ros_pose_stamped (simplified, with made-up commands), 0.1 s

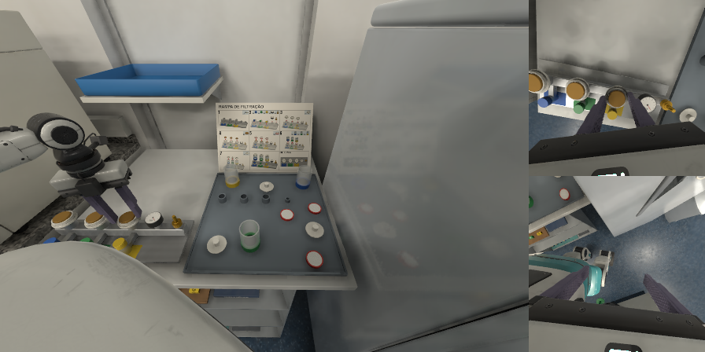R 161 -243 1179, 0 0 -100, 0 -100 0, 128. L 203 548 961, 0 0 -100, 78 -63 0, 50. Base. Head 31 40. Camera 143 44 1372, 65 40 -64, 52 -85 0
right_pose: {position: {x: 0.1608, y: -0.2431, z: 1.1789}, orientation: {x: -1.000, y: 0.001, z: -0.001, w: 0.000}}
right_gripper: {position: 0.1280}
left_pose: {position: {x: 0.2032, y: 0.5482, z: 0.9608}, orientation: {x: 0.901, y: 0.433, z: 0.000, w: 0.001}}
left_gripper: {position: 0.0504}
base: {forward: 0.0000, left: 0.0000, turn_left: 0.000}
head: {pan: 0.549, tilt: 0.699}

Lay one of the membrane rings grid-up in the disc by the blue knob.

right_pose: {position: {x: 0.1607, y: -0.2432, z: 1.1790}, orientation: {x: -1.000, y: 0.001, z: -0.001, w: 0.000}}
left_pose: {position: {x: 0.2035, y: 0.5477, z: 0.9643}, orientation: {x: 0.902, y: 0.433, z: 0.000, w: 0.001}}
